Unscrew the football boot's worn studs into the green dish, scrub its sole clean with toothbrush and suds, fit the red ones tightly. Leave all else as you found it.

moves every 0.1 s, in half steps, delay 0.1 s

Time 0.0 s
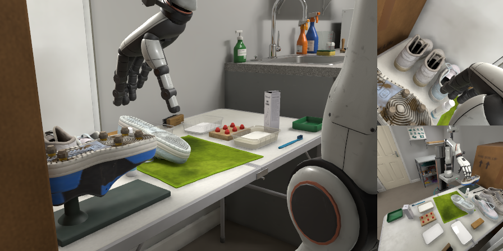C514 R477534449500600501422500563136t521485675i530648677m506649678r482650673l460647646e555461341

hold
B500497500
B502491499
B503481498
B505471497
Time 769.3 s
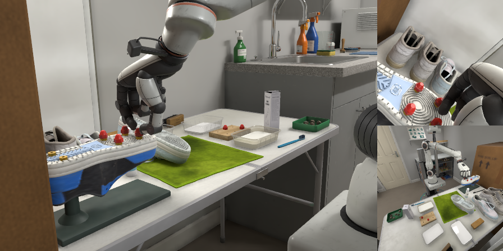C514 R473550444493599509428489569009t524545654i525588657m509562603r486556590l470555581e602460419

R502496504498448503500r500501502
R501496503498458503500r500501502l501501502
R500496504498466503500m500500501r500501502
R500496504499470502500
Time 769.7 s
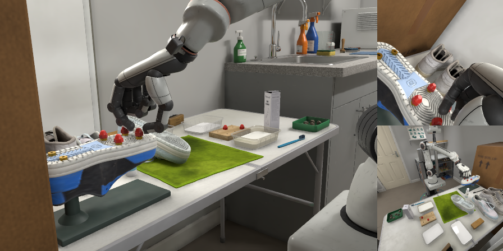C514 R473550444490599505408488538009t524545654i525588657m509562605r486557593l470555584e610461418

R501498503499472502500l500500501
R501498503499472502500
R501498503499472502500
R501498503499472502500
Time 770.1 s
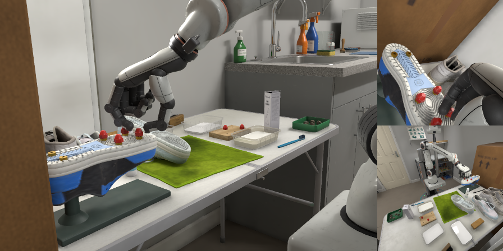C514 R473550445488599503402488514008t524545654i525588657m509561605r486557594l470555585e609461417

R502498501497470501500
R500498500497466501500
R499500502500462500500
R499500502500456500500
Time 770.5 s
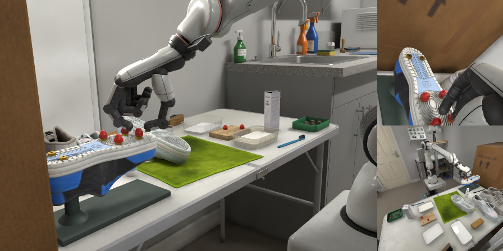C514 R472550444488599500401488493008t524545654i525588657m509561605r486557594l470555585e606460417

R500498500497448501500
R499498502497440501500
R499500502498432499500
R500500500498422496500
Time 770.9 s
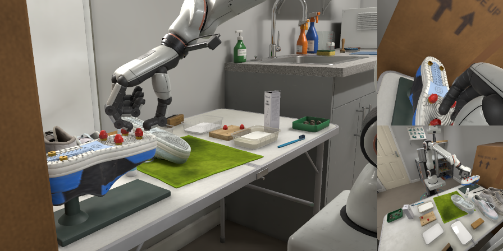C514 R472549444488599496412488454008t524545654i525588657m509561605r486557594l470555585e596460421

R500500500498414496500
R500504500498410496500
R500508500498406496500
R500510500498412496500
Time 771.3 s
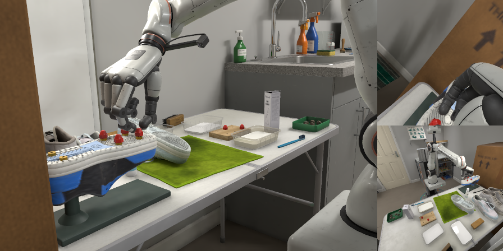C514 R472550444493599491459489410008t524545654i525588657m509561605r486557594l470555585e576464432

R501510498499422494500
R501506498499446494500
R503504499499476494500
R504502500500494496500
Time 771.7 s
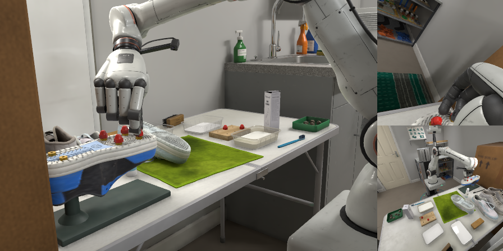C514 R472551443500599488507488401008t524545654i525588657m509561605r486557594l470555585e556474440

R504500500
hold
Rt500505500i500494499
hold
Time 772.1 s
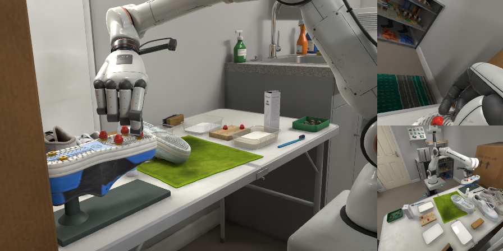C514 R472552443501599488507488401008t524545654i525588657m509561605r486557594l470555585e556474440

Ri501495500
Rt500498500i500495500
Ri500495500
Rt500501499i500498499r500500499l500500499
Rt501504498i501497497m500500497r500500497l500501497
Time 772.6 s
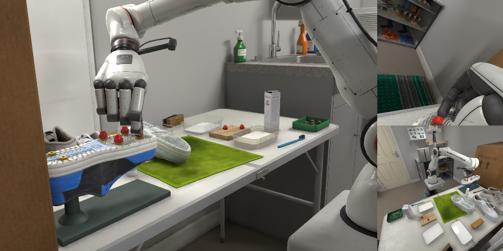C514 R472552443501599488507488401003t524547655i526581657m509561605r486557594l470555585e556474440

Rm500500495r500500496l501500496
R503498502500516500500t501505499i501496499r500500496l501501496
R503498502500544500500m500500495r500500496l501501496
R505498503502568501500m500500496r500501496
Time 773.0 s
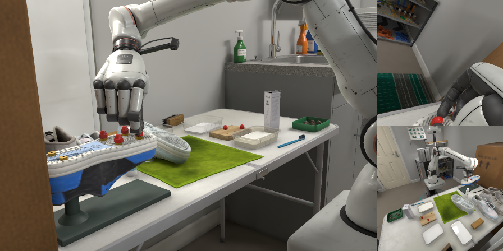C514 R472551443500599489492489401002t524548654i526581656m509562600r486557589l470557579e560472439

R505500503501582503500i500497499m500501496l500501498
R506500501501590503500m500501498r499501498
R508500502501594503500r499501499
R508500502502590504500m500500501r500501500l500499501
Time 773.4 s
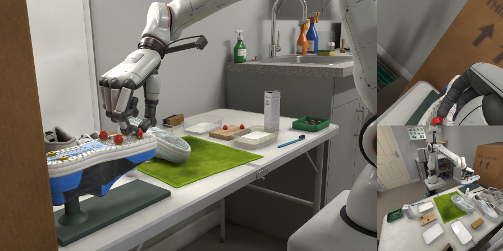C514 R472551444494599491433489426002t524548655i526581656m509563596r486558586l470558577e581463430

R507500500502584504500t501505498
R507500500502576504500l501500500
R507500500502564504500
R506500499503556502500i501495498m500500499r499500499
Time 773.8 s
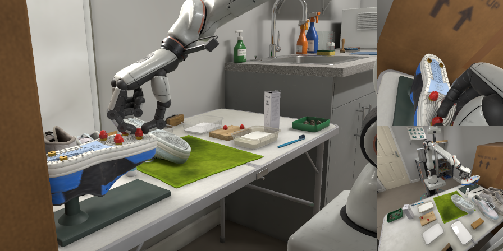C514 R472551445489599497404489474001t524549654i526581656m509562597r486559586l470557578e599460419

R506502499502548501500
R506502499502542501500t502506497i501494497m500500497r500501498l500500498
R506502499502536501500r500501497l500501498
R504502498502530501500t502507497i501493497m500501497r500501497l500501498
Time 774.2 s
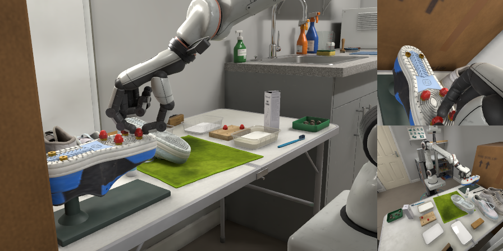C514 R473551445488599500401488503001t524549654i526581656m509562595r486559584l469557577e606460417

R503500499502528501500t502508497i501492497l500501498
R503500499503528499500m500501498r500501498
R503502499503528499500i501491496m500500498r500501498l501501498
R503502499500528500500
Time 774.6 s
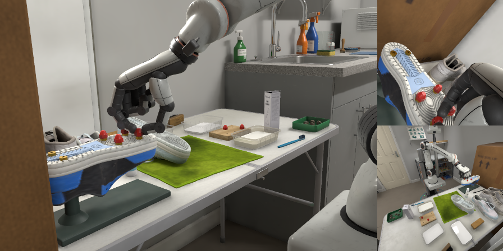C514 R473551445488599503404488524002t524549655i526581657m509564592r486560582l469559574e609461417

R504502498500528500500t502509496m500500498r499501498l500500499
R504502498501532498500
R504502498501538498500
R504502498502546501500
